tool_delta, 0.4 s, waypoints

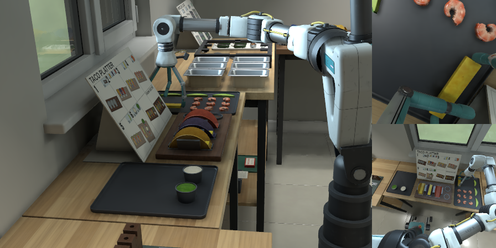R -92 586 1782, 0 100 0, -19 0 -98, 120, tips 0 53 154, 63 38 200, -62 37 200. Camera 614, -2 36 93, 100 4 0

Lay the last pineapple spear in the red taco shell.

R560527435500500500497t500500500i497500500m503499500
